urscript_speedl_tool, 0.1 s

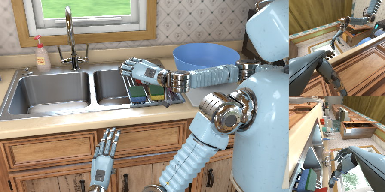R -30 545 1127, -4 60 80, -92 -34 22, 84, tips 16 39 127, 25 139 127, 6 140 127, -11 140 122, -28 143 107. L -115 802 937, 20 47 86, -9 88 -46, 108, tips 16 -23 126, 27 -188 108, 6 -197 114, -16 -191 105, -27 -137 106. Camera 1596, 0 49 87, 100 0 0

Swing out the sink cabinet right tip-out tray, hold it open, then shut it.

speedl(in_tool([0.015, 0.019, 0.009, -0.25, -0.28, -1.06]), a=5) # right
rq_move(57) # right
set_thumb([0.000, 0.000, 0.000]) # right
set_index([0.000, 0.000, 0.000]) # right
set_middle([0.000, 0.000, 0.000]) # right
set_ring([0.000, 0.000, 0.000]) # right
set_little([0.000, 0.000, 0.000]) # right
speedl(in_tool([0.002, 0.010, 0.010, 0.00, 0.02, 0.04]), a=5) # left
rq_move(0) # left
set_thumb([0.000, 0.000, 0.000]) # left
set_index([0.000, 0.000, 0.000]) # left
set_middle([0.000, 0.000, 0.000]) # left
set_ring([0.000, 0.000, 0.000]) # left
set_little([0.000, 0.000, 0.000]) # left
